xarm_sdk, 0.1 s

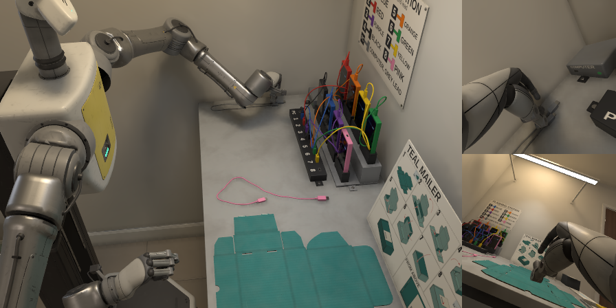R 275 -237 100, 84 31 -44, 47 -2 88, 9, tips 17 33 122, 18 68 124, 7 47 81, -11 44 71. L 662 579 39, 16 30 -94, -39 -86 -34, 8, tips 17 -34 122, 18 -68 123, 7 -47 80, -11 -43 71. Base. Camera 398 -912 1025, 3 76 -65, 100 -8 -4
right.set_servo_cartesian([275.3, -237.0, 99.6, 116.4, -9.3, 105.7])
right.set_gripper_position(73)
right.move_thumb(16.7, 32.6, 122.0)
right.move_index(18.0, 68.4, 123.8)
right.move_middle(7.2, 47.0, 80.6)
right.move_ring(-10.7, 43.8, 71.5)
left.set_servo_cartesian([661.6, 579.4, 38.7, -160.2, -1.0, -24.6])
left.set_gripper_position(63)
left.move_thumb(16.9, -33.5, 122.1)
left.move_index(18.3, -68.0, 123.4)
left.move_middle(6.8, -46.8, 80.1)
left.move_ring(-10.6, -43.5, 71.2)
base.move(0.0, 0.0, 0.0)

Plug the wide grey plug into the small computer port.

right.set_servo_cartesian([275.4, -236.8, 99.5, 116.4, -9.3, 105.6])
right.move_thumb(16.9, 32.7, 122.0)
right.move_index(17.9, 68.3, 123.8)
right.move_middle(7.1, 47.1, 80.7)
right.move_ring(-10.8, 44.0, 71.2)
left.set_servo_cartesian([659.7, 576.2, 35.6, -164.3, -11.6, -15.6])
left.set_gripper_position(64)
left.move_thumb(17.0, -33.3, 122.1)
left.move_index(18.2, -68.1, 123.4)
left.move_middle(6.5, -47.0, 79.4)
left.move_ring(-10.6, -43.5, 70.4)
